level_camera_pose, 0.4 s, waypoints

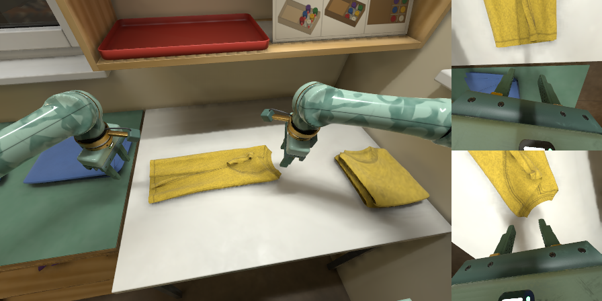R 171 435 364, -4 98 19, 18 -18 97, 49. L -296 443 327, -2 99 11, -15 10 -98, 49. Base. Head -9 49. Camera 1317, 0 75 66, 100 0 0
R543609341496598519518482597049 L426611332498599511485510402049 B500500500 E500500

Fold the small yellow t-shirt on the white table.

R516611330495595531559478578049 L429613338497599514445510417049
